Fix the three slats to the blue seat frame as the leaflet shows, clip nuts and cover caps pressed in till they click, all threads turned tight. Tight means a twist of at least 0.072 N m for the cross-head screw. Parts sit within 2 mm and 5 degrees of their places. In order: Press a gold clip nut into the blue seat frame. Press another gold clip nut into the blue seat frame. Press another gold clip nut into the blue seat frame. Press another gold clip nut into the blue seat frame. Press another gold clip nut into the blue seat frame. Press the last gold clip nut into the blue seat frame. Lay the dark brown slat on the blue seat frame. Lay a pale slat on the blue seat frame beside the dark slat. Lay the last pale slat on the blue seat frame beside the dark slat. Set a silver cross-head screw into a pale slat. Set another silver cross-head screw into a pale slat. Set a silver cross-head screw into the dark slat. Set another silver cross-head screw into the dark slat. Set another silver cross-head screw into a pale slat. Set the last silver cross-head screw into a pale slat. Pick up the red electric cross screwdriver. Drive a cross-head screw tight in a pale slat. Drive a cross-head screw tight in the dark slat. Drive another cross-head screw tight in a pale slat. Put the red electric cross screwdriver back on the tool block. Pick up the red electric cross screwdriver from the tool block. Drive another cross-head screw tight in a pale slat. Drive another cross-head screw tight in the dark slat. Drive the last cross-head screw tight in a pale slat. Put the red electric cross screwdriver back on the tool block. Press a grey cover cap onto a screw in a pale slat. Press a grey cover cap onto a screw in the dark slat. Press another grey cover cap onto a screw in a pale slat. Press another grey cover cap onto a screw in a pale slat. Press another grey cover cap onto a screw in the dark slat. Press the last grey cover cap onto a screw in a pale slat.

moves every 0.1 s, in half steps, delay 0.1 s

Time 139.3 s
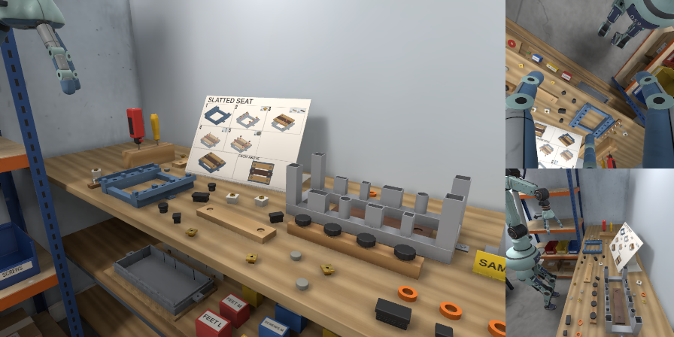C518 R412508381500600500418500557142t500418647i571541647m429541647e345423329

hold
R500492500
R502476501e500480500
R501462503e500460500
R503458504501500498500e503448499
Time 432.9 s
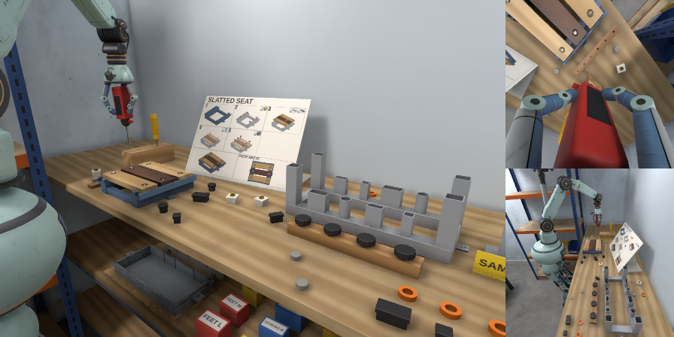C518 R387534512499600500410499544043t500471645i526514646m474515646e382432435

R507498394497512501500
R506500395497512501500
R505504402497512501500
R505508411499512502500
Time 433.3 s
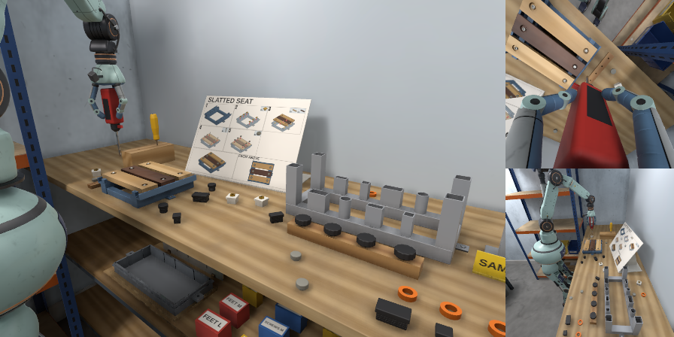C518 R388534487498600500415498553043t500471645i526514646m474515646e382420414

R503514437500508500500
R502518465498504499500
R500512487
hold
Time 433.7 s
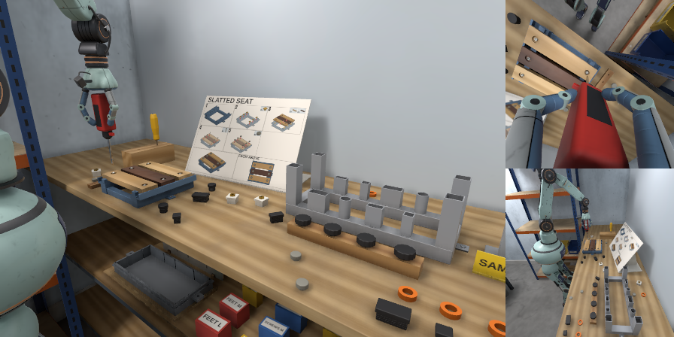C518 R388538475497600500418498557043t500471645i526514646m474515646e382419409

R500498500i466483480m534483480
hold
R500500500
R501510503500502500500
R501520503
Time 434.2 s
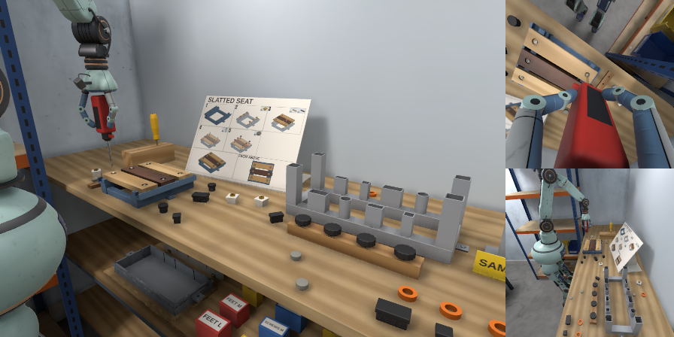C518 R388538475497600500418498557043t500471645i526514646m474515646e382419409

R500520500
R500516500
R500512500
R501512498
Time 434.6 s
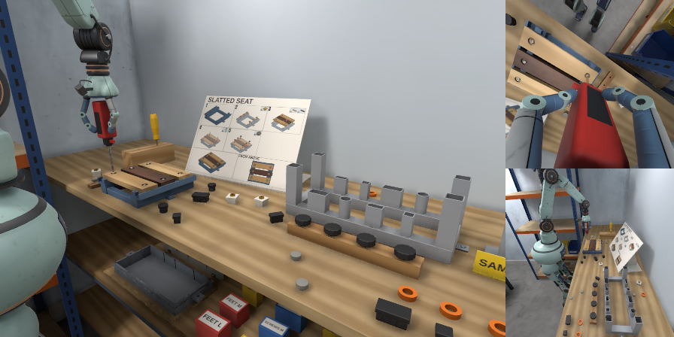C518 R388542475497600500418498558043t500472645i526514646m474515646e382420412

hold
R501512498
hold
R498512499
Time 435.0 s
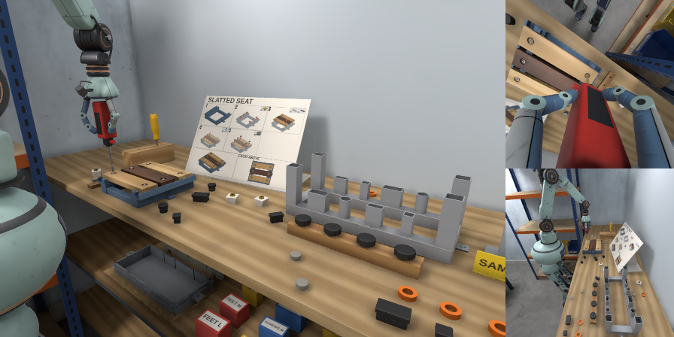C518 R388543475497600500418498558042t500472645i526515646m474516646e382420413

hold
hold
R501512498
hold
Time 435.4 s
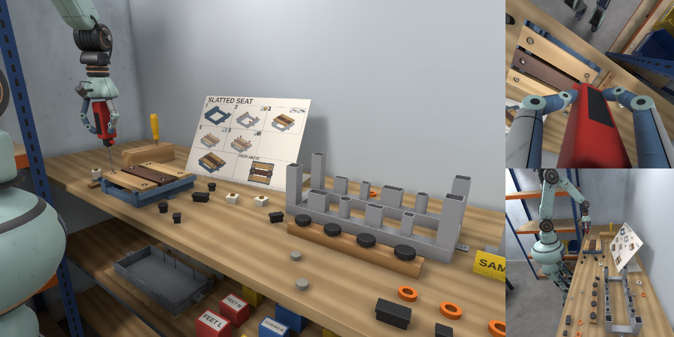C518 R388543475497600500418498558042t500472645i526515646m474516646e382420413

R501512498t500523490i465483480m534483480
hold
hold
hold
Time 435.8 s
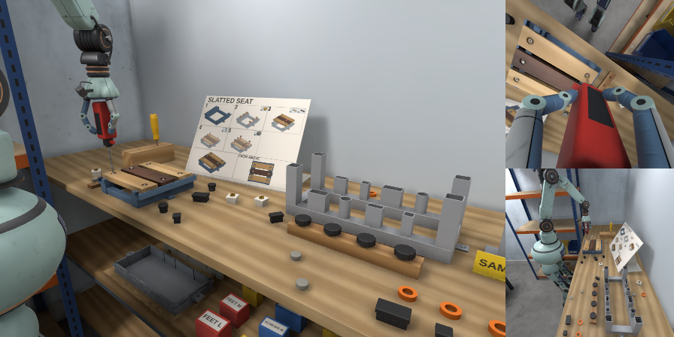C518 R388543475497600500418498558042t500472645i526515646m474516646e382420413

R500508500
R500504500
hold
hold
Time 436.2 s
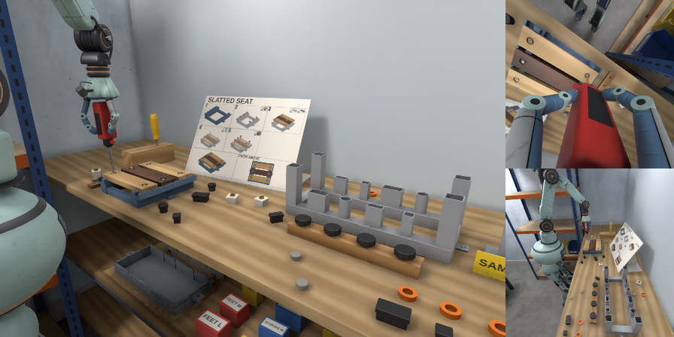C518 R388543475497600500418498558043t500472645i526515646m474516646e382420413

hold
hold
hold
R499502497500502500500
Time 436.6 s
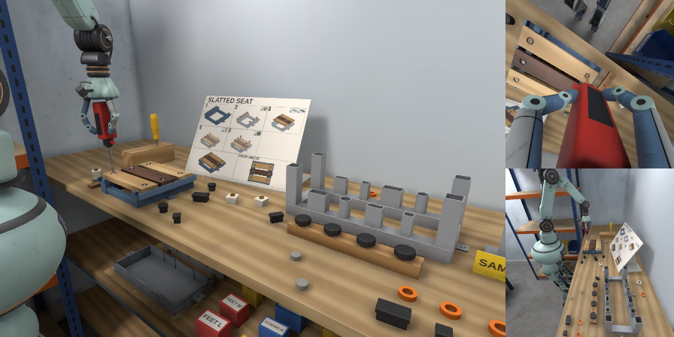C518 R388543475497600500418498558043t500472645i526515646m474516646e382420413

hold
R500504500
R500504500
R500504500498502499500
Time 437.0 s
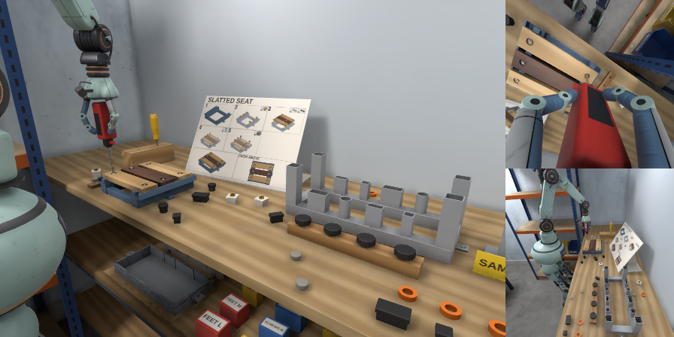C518 R388543475497600500419498559043t500472645i526515646m474516646e382420413

hold
hold
Ri465484479m535483479
R501504498500502500500
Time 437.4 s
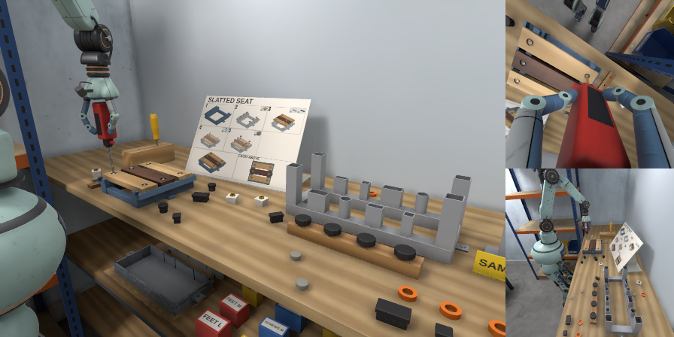C518 R388543475497600500419498559043t500472645i526515646m474516646e382420413

hold
hold
hold
R500502500500502500500
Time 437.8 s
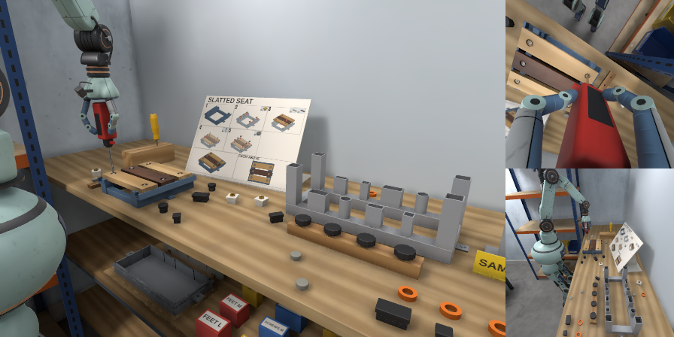C518 R388543475497600500420498560043t500472645i525515646m474516646e382420413

hold
hold
R499504497
R498504499500502500500
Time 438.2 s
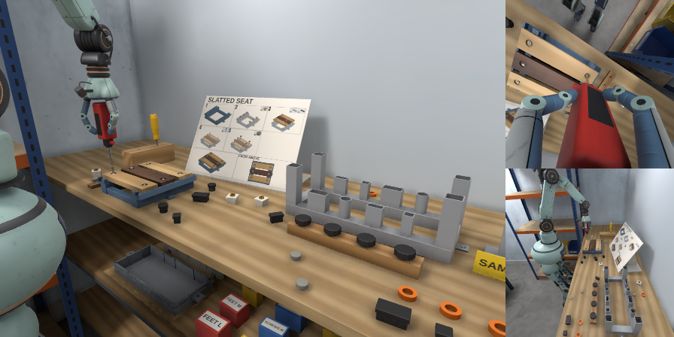C518 R388543475497600500420498561043t500472645i525515646m474516646e382420413

R500504500
hold
hold
R500502500498502499500
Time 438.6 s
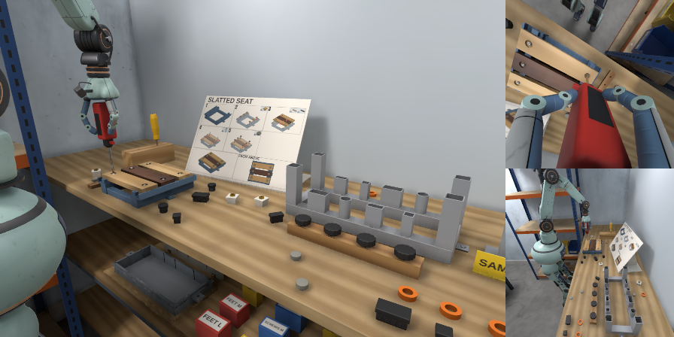C518 R388543475497600500421497561043t500472645i525515646m474516646e382420413

hold
R500504500
Rt500522491i464484479m536484479
R501504498500502500500
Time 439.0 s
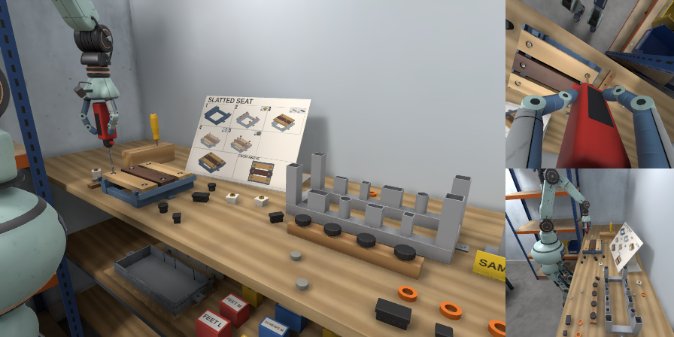C518 R388543475497600500422498562043t500472645i525515646m474516646e382420413

hold
hold
hold
R498502499500502500500
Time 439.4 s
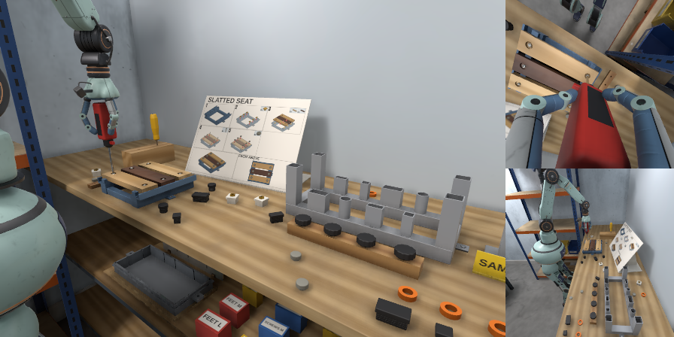C518 R388543475497600500422498563043t500472645i526515646m474516646e382420413

hold
R500504500
hold
R500504500500502500500
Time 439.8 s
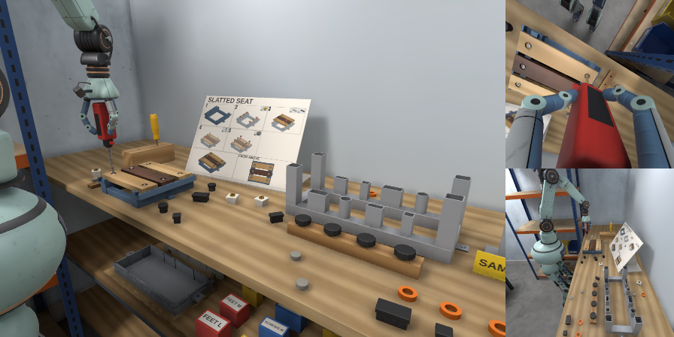C518 R388543475497600500423498563043t500472645i526515646m474516646e382420413

hold
hold
hold
hold
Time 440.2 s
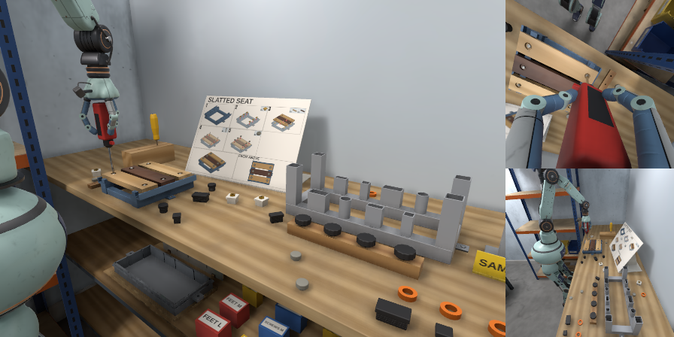C518 R388543475497600500423498564043t500472645i526515646m474516646e382420413

R500502500500502500500
hold
R500504500
R500502500500502500500
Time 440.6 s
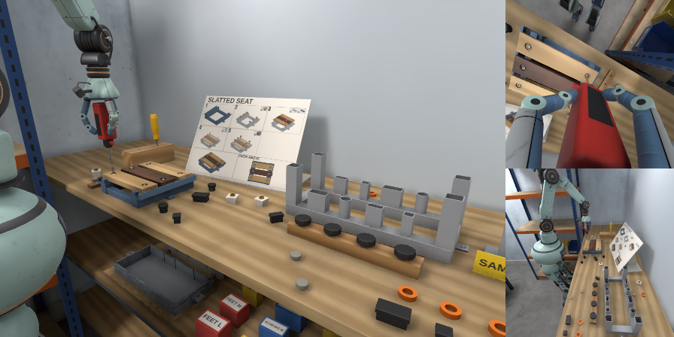C518 R388544475497600500424498565043t500472645i526515646m474516646e382420413

hold
hold
R500504500
hold
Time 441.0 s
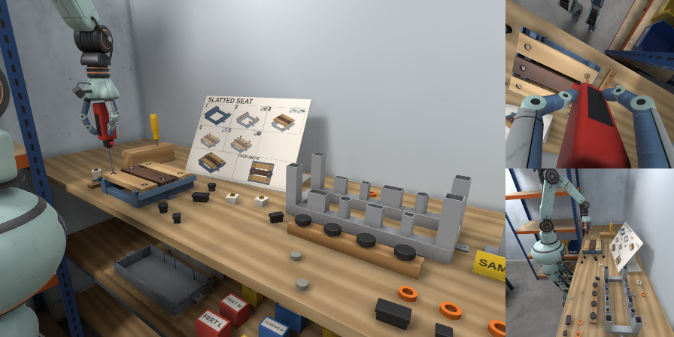C518 R388544475497600500424498565043t500472645i526515646m475516646e382420413

R500504500500502500500
R500498500500500500500
hold
hold
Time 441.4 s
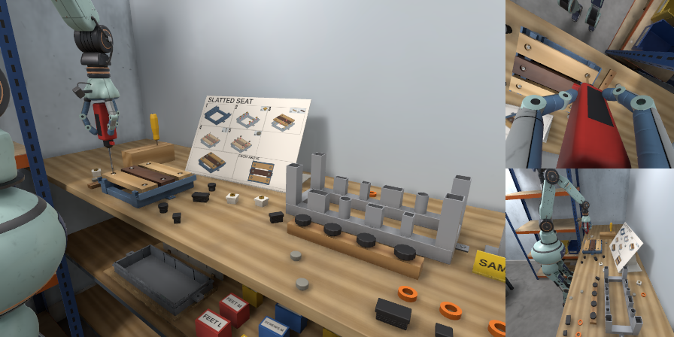C518 R388544475497600500424498565043t500472645i526514646m475516646e382420413

Rt500521491i463486479m535482478
hold
R500500500500494500500
R500500500500480500500
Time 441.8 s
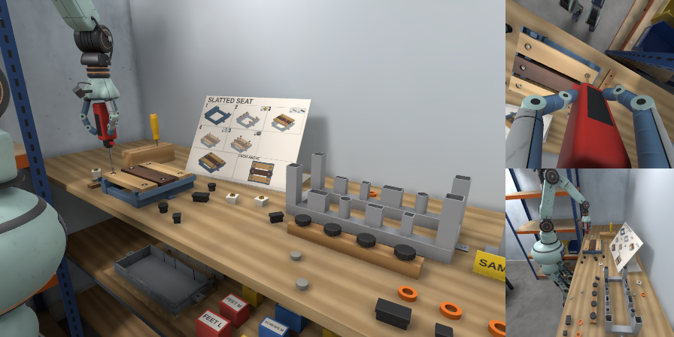C518 R388544475497600500423498563043t500472645i526515646m475516646e382420413

R500500500500476500500i463485478
R500500500500486500500
hold
hold
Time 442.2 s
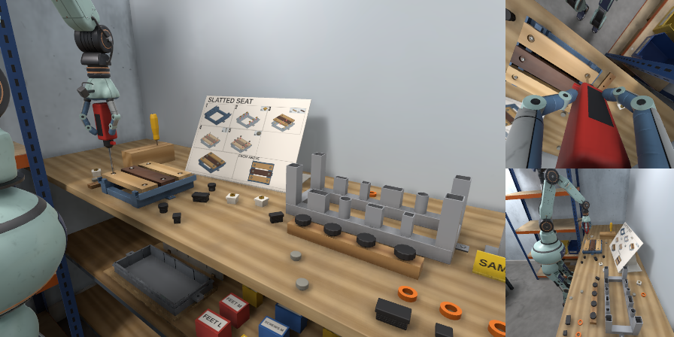C518 R388544475497600500416498554043t500472645i525515646m474516646e382420413

R500496500
R500494500
R500488500
R501484503
R506480510i462485477
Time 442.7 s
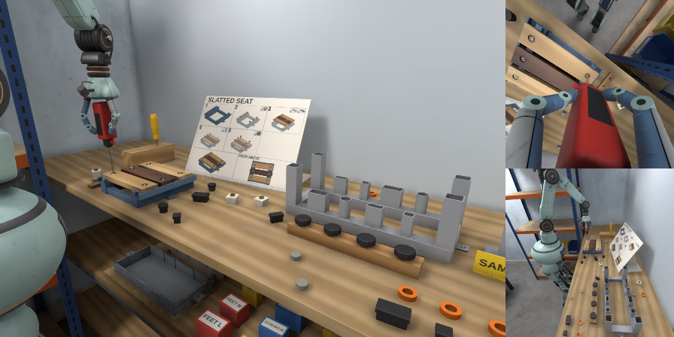C518 R388542475497600500416498554043t500472645i526515646m474516646e382420412

R515482519500502500500
R528486537500504500500
R537490550501506498500
R536492548501506498500
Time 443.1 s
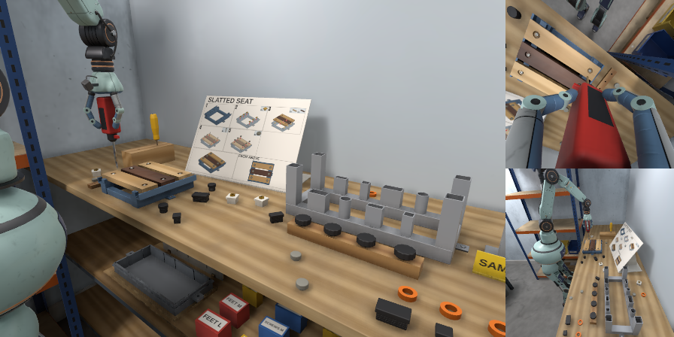C518 R392539479497600500417498556043t500472645i525515646m474515646e383420414

R528496534
R514498516500502500500
hold
hold
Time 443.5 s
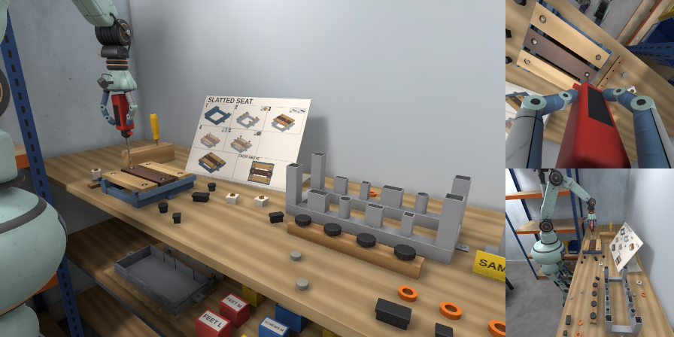C518 R398539487497600500419498558043t500472645i525515646m474515646e385423419

Rt500520492i463484478m536484479
R500500500
R501510498
R503518499502498501500i463484477m537484478
